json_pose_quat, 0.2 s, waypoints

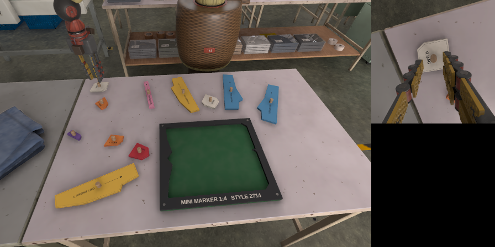R 458 -540 869, -1 0 -100, 13 99 0, 35. Base. Camera 1204 -140 1401, -65 1 -76, 0 100 1
{"arm": {"position": [0.458, -0.540, 0.869], "rotation": [0.003, -0.064, -0.998, 0.001], "gripper": 0.035}, "base": [0.000, 0.000, 0.000]}

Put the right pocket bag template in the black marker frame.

{"arm": {"position": [0.458, -0.539, 0.854], "rotation": [0.000, -0.064, -0.998, -0.002]}}
